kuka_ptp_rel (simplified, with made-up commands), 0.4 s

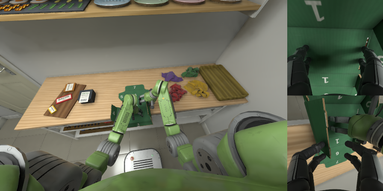R joints -7 -16 46 90 152 130 60, 479 -68 1008, 21 35 -91, 0 94 35, 50, tips 18 -33 146, 18 33 146, -18 33 146, -18 -33 147. L joints -25 -5 30 76 136 124 71, 438 32 874, 1 0 -100, 0 100 0, 126, tips 18 74 147, 18 -74 146, -18 -74 146, -18 74 147. Torso joints 824. Base. Camera 99 -10 1660, 56 -7 -82, -13 -99 0

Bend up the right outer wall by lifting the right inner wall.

R: PTP_REL {A1 3.77, A2 -1.45, A3 4.98, A4 -1.54, A5 -6.67, A6 6.69, A7 -9.20}
R: GRIP(43.1)
R: SET_thumb({thumb_x 0.1, thumb_y -2.2, thumb_z 0.3})
R: SET_index({index_x 0.0, index_y -9.3, index_z 0.0})
R: SET_middle({middle_x 0.0, middle_y -9.0, middle_z 0.1})
R: SET_ring({ring_x 0.0, ring_y 9.7, ring_z 0.0})
L: GRIP(116.9)
